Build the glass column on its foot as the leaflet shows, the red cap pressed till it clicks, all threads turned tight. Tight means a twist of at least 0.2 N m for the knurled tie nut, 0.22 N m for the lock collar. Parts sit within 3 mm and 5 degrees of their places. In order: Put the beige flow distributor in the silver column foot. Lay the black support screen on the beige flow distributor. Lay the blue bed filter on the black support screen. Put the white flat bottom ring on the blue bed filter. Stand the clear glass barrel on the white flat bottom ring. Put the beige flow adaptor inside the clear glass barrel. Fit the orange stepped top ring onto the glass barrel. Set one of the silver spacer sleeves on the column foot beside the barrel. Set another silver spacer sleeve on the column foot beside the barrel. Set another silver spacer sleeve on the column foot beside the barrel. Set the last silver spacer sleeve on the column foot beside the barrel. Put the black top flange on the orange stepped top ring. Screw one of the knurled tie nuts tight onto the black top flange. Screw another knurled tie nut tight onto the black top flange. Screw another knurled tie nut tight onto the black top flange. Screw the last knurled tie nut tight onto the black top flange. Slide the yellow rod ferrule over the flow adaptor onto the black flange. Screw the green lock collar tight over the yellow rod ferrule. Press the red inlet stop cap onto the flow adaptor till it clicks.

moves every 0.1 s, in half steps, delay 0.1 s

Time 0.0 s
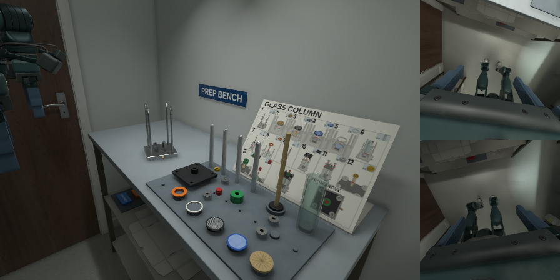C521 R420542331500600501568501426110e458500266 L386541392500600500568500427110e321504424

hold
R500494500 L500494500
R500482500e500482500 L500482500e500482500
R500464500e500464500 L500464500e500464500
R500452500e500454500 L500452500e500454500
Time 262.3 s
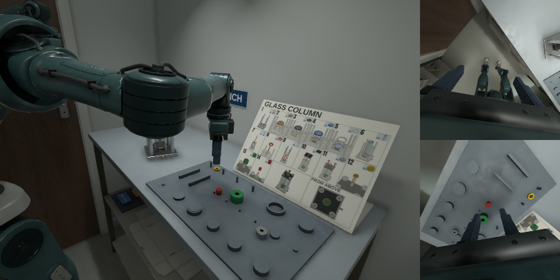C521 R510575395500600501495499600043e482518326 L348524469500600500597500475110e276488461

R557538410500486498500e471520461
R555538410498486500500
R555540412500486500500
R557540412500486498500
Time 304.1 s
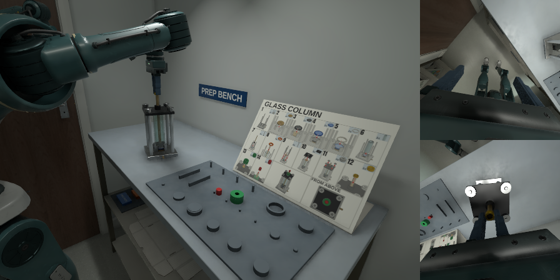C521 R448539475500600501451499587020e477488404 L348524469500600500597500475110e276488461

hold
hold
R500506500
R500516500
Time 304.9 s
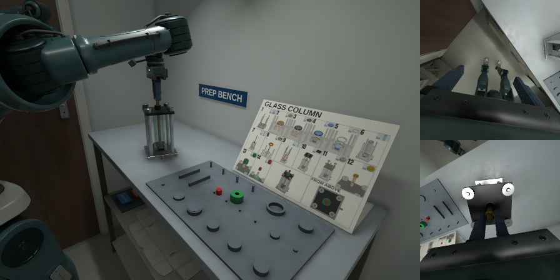C521 R448546475500600501451499587020e478490404 L348524469500600500597500475110e276488461

R500520500
R500514500
R500508500
hold
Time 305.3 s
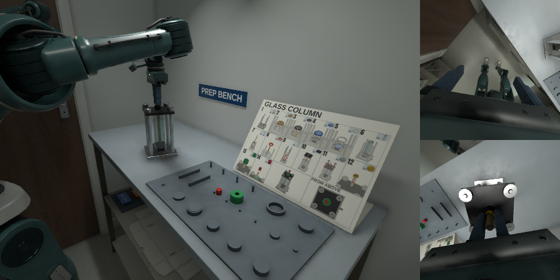C521 R448549475500600501451499587020e478492404 L348524469500600500597500475110e276488461

hold
hold
R500500500500498500516
hold
hold
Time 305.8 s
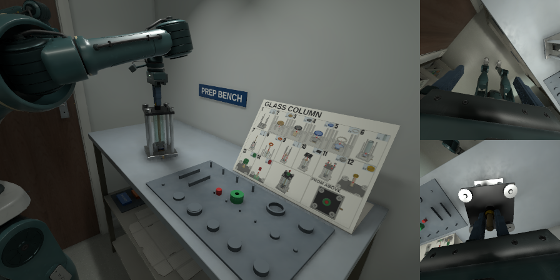C521 R448550475500600501451499587025e478492404 L348524469500600500597500475110e276488461

hold
R500494500
R500482500
R500462500
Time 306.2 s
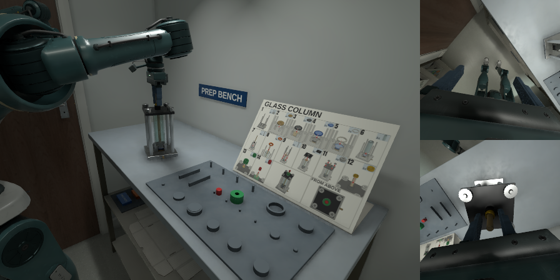C521 R448549475500600501450499587036e478492404 L348524469500600500597500475110e276488461

R500438500
R514432488500498500500e500470486
R535444461500494500500e519478457
R556476436500492500522
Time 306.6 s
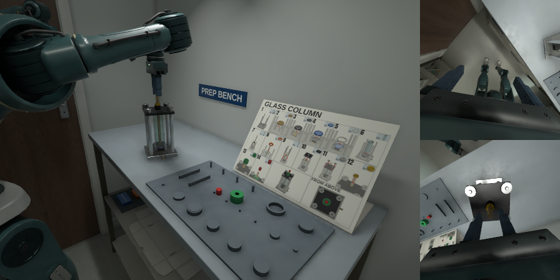C521 R449538474500600501450499587036e478488403 L348524469500600500597500475110e276488461

R566510424498488500500
R569536422498486500500
R568550424500486500500
R566556424500486500500
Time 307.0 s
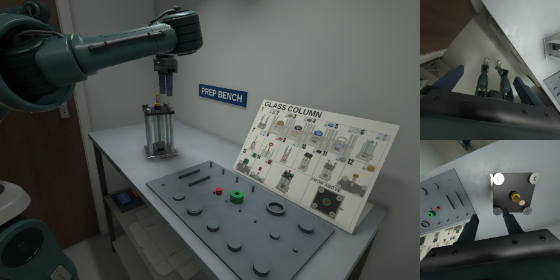C521 R462538459500600501443499582057e486491387 L348524469500600500597500475110e276488461

R566556424500486500500
R566556424498486500500
R566556424498486500500
R566556426500486500500
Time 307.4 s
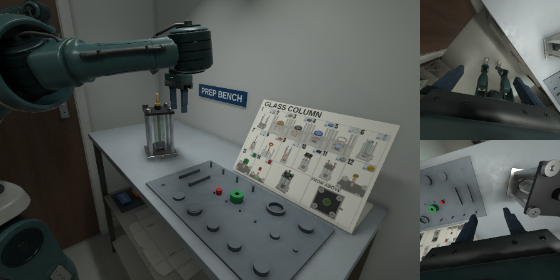C521 R476550443500600501435499576058e492500368 L348524469500600499597500475110e276488461

R566554426500486500500
R566554426500486500500
R566556426500486500500
R566556426500486500500
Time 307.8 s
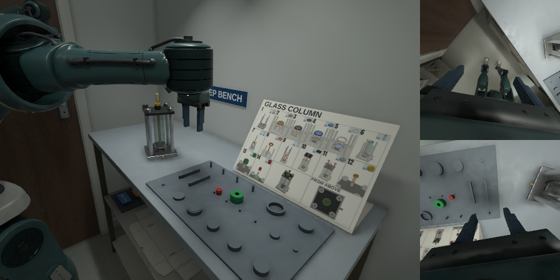C521 R490562427500600501427499569058e492508351 L348524469500600499597500475110e276488461

R566556424498486498500e480528439
R566554426500486498500
R566554428500484500500
R566556424500484500500
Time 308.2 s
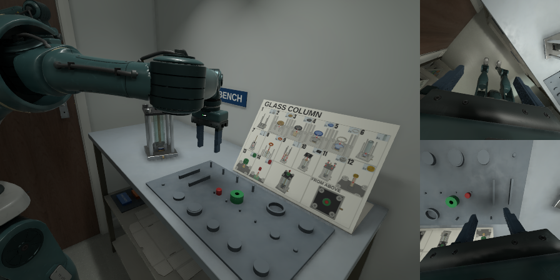C521 R505573412501600501421500561058e488514337 L348524469500600500597500475110e276488461

R566556424500486500500
R562552428500488500500e485514470
R556546436500488498500
R543534455500490498500
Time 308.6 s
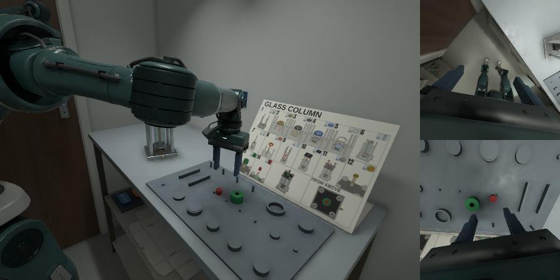C521 R518585395500600501415500552058e484516329 L348524469500600500597500475110e276488461

R527524469
R515514483500496500500
hold
hold
